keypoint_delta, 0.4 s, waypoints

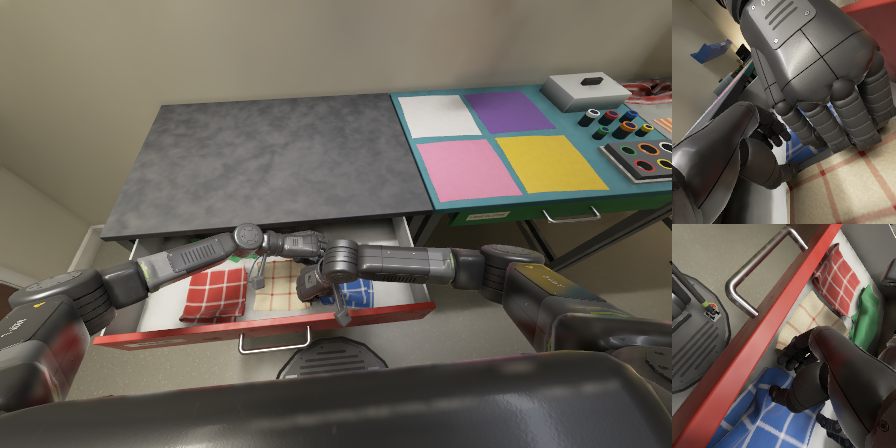R -38 673 211, 25 96 13, -96 26 -10, 30, tips 15 24 124, 21 69 125, 4 69 125, -12 69 122, -27 71 110. L -47 670 311, 35 93 11, -93 36 -9, 29, tips 15 -24 124, 21 -68 125, 4 -69 125, -13 -69 122, -28 -71 109. Base. Head -5 56. Camera 1412, 0 84 55, 100 0 0

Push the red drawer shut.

R550354510442523485430496493t500500500i500500500m500500500r499499499l500500500 L509356502429503485443528496t500500500i500500500m500500500r500500500l500500500 B500500500 E501500
